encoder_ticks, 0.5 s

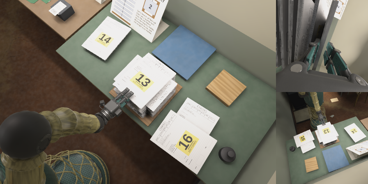R joints 142 -9 15 131 18 71 85, 751 -78 187, 98 0 -18, 18 0 98, 23. Torso joints 617. Base. Camera 568 -405 1160, 22 28 -93, 67 -74 -7
3662,1945,2216,3537,2256,2851,3012,23,617,0,0,2048

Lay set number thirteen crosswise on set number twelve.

3707,1972,2227,3525,2285,2666,2965,39,617,0,0,2048
